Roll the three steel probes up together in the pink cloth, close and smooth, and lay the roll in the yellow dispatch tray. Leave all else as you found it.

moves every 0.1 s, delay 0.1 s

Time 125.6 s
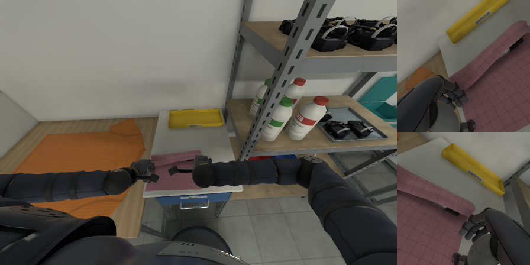C549 R499654311494600500507501600032t515523624i521570625m504570625r487570622l472573609e581599286 L444655308505600500502500400032t515476624i521430625m504430625r488429622l472427609e369577264

R500514483 L500513487
R501512494 L500510495
R500507499 L500506500
R500503500
hold
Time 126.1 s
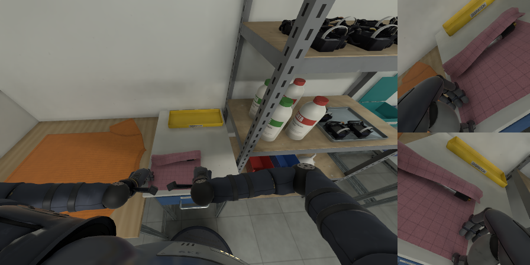C549 R499660305495600500508500600032t515523624i521570625m504570625r487570622l472573609e580602284 L444660303505600500502500400031t515476624i521430625m504431625r488429622l472427609e369579263

hold
R500501502t500505500i500493500m500493500r500495500l500495500 L500502502t500492500i500505500m500506501r500506500l500505500
R500502503i500491500m500491500 L500502503t500491500m500509501
R500502504t500505500i500496500m500496500r500495500l500495500 L500502504t500496500i500506500m500504500r500506500l500505500
R500502505t500505500i500496500m500496501r500495500l500495500 L500502504t500497500i500506500m500503500r500505500l500505500
R500502505l500495500 L500502504i500502499m500500501r500506500l500508500
